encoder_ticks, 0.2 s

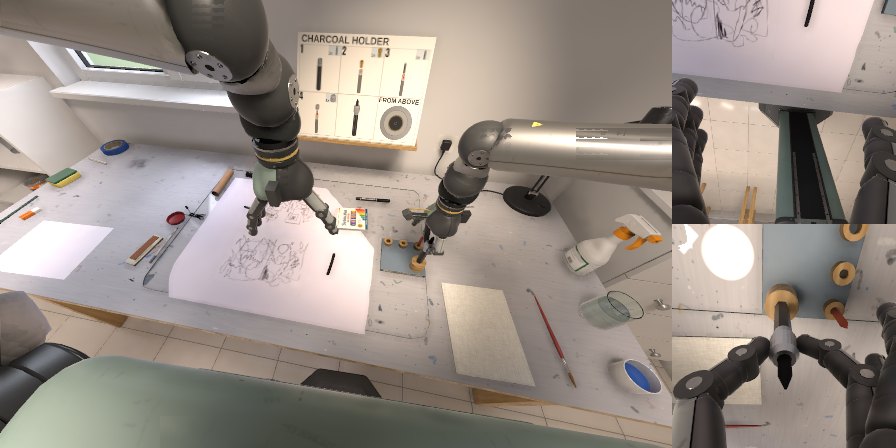R joints 108 37 -115 107 -74 9 152, 516 -198 137, 1 -2 -100, 99 11 1, 19, tips 0 -19 144, 23 78 145, 0 17 146, -23 77 145. L joints 141 32 -112 128 -69 38 -86, 392 126 322, 0 0 -100, 0 -100 0, 126, tips 0 76 145, 23 -74 147, 0 -74 147, -23 -74 147. Torso joints 689. Base. Camera 131 10 651, 63 8 -77, 13 -99 0
3279,2467,745,3262,1211,2148,3778,19,0,-19,144,23,78,145,0,17,146,-23,77,145,3657,2415,772,3502,1265,2479,1073,126,0,76,145,23,-74,147,0,-74,147,-23,-74,147,689,0,0,2048

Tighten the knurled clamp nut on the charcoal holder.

3281,2467,742,3263,1213,2150,3795,20,0,-20,144,23,79,145,0,18,146,-23,78,145,3657,2415,772,3502,1265,2480,1073,126,0,76,145,23,-74,147,0,-74,147,-23,-74,147,689,0,0,2048
